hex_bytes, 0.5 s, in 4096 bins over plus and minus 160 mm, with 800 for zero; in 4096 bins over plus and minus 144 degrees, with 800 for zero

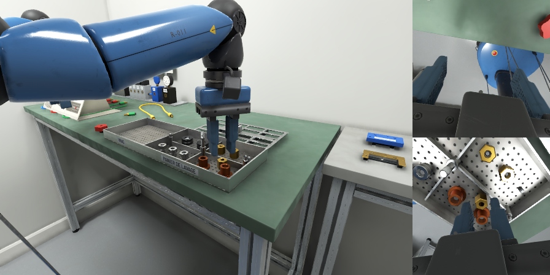R 29 173 389, 0 100 0, 96 0 27, 27. L -479 125 667, 0 100 0, 77 0 -63, 94. Base. Camera 224, -1 36 93, 100 2 0

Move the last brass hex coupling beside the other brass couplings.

8007EF8538067FC844B71800800800800800800000800800800
